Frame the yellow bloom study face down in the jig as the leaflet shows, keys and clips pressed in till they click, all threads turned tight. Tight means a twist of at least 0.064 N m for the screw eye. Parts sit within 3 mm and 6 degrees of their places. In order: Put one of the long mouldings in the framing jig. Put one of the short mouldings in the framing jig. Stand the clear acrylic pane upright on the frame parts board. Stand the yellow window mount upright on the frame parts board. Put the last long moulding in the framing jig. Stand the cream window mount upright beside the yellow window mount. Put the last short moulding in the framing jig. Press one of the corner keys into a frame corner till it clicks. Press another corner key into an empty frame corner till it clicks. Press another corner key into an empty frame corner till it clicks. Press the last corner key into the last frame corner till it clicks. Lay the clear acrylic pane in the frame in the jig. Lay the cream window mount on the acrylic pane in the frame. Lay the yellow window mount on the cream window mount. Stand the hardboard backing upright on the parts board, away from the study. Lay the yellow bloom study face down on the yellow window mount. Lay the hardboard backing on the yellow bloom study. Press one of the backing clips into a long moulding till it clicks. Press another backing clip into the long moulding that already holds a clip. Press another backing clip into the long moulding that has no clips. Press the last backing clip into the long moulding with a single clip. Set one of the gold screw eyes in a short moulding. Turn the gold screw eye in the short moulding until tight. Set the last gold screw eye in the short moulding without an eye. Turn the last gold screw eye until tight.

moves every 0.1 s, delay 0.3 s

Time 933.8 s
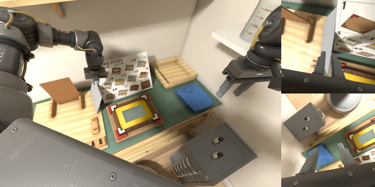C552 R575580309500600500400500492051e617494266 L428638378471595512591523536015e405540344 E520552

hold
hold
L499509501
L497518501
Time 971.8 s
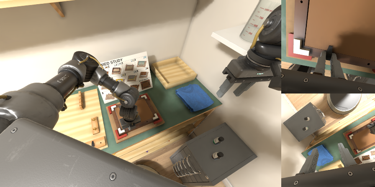C552 R575580310500600500400500492051e617493266 L486681320500600500591500541013e441581347 E520552

hold
hold
hold
L500496500
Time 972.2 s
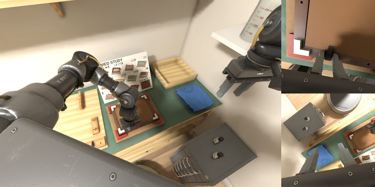C552 R575580309500600500400500492051e617493266 L486681320500600500591500541021e441580347 E520552

L500491500
L497482504
L492476508
L483472517
L473473523500501500507
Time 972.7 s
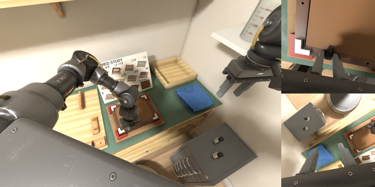C552 R575580309500600500400500492051e617493266 L486680320500600500591500541021e440579347 E520552

L462478518
L455485507500502500500e452482495
L450493492500502500500e450490490
L448499481500502500500e449498485
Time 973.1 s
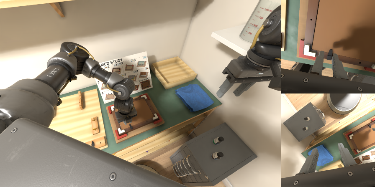C552 R575580310500600500400500492051e617494266 L479669326500600500592500540021e431570349 E520552

L449505471499502500500e452505481
L453511466e456511479
L458516461500501500500e461518477
L461520459
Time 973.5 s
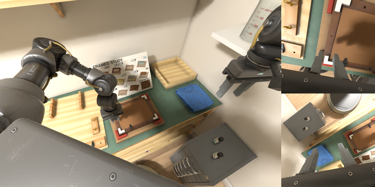C552 R575580309500600500400500492051e617494266 L460666325500600500593499538028e411566345 E520552

L463521458500501500500
L465522460e458524462
L472524467e464521464
L479524477e474516470
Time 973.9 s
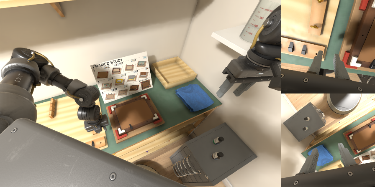C552 R575580309500600500400500492051e617494266 L443671310501600500593499536028e394572336 E520552

L489515488e486509482
L497506496500500500500
hold
hold
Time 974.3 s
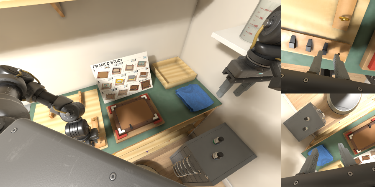C552 R575580310500600500400500492051e617494266 L431681296500600500593500536028e380581323 E520552

hold
L500505500
L499510500500501500500
L499512500
